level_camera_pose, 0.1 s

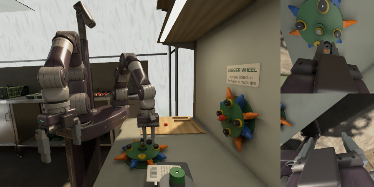R -255 226 407, 0 100 -1, -43 -1 -91, 94. L 27 306 594, 1 100 1, 100 -1 -2, 25. Base. Camera 403, -1 15 99, 100 4 0
R436557352500600499457499409094 L507577398501600501600499498025 B500500500

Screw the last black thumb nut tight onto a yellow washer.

R436557352500600499457500409094 L499579392500600500600500507000
